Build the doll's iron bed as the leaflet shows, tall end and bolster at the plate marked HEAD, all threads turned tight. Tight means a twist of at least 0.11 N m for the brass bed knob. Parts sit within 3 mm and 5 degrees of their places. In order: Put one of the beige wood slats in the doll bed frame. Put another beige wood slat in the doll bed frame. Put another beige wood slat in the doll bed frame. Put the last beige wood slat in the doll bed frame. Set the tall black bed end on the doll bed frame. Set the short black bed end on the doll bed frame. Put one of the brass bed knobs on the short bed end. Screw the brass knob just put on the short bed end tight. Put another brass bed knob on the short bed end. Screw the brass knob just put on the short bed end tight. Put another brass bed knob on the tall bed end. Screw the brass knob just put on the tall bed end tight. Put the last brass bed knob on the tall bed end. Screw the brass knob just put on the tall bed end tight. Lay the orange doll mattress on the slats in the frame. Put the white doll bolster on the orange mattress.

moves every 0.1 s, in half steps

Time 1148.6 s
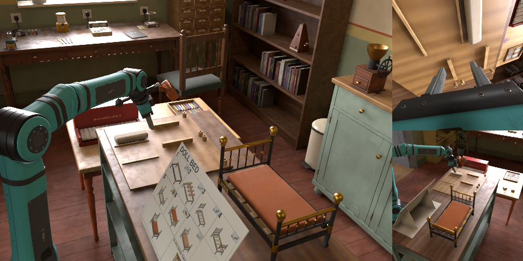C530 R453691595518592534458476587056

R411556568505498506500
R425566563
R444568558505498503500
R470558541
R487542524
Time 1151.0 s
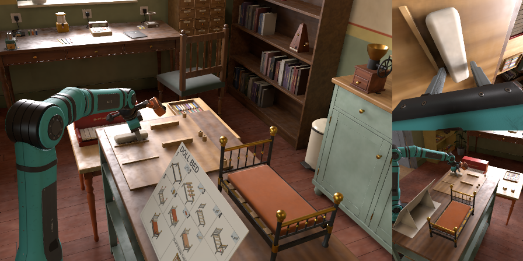C530 R439718614515592537458472586056

hold
hold
hold
R500498497500500500460
R500498497500500500460
R500498497500500500460
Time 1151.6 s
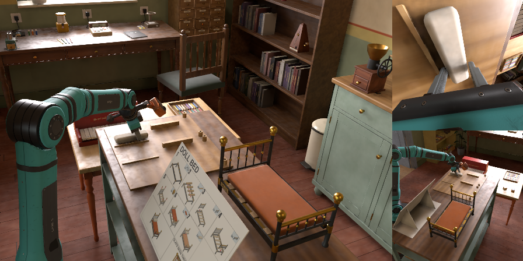C530 R439718614515592537458472586049

R499498498500500500490
R499498498500500500490
R499498498500500500490
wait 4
R500484497
R502470496
R514450486
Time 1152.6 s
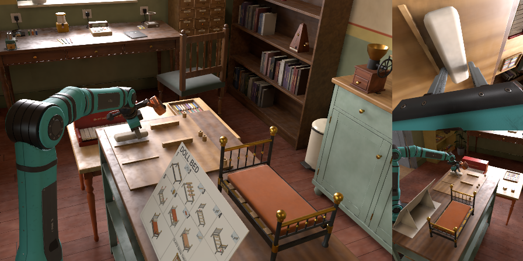C530 R439717614514592537458472586049

R529436473
R551428452500502500500
R568428438
R581430429
R586434425
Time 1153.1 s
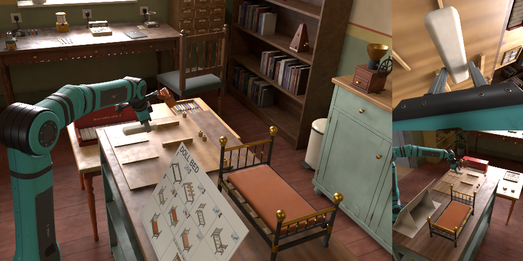C530 R453701602514592537458471586049

R587438424
R586442422
R588442421
R588442421
R589442422
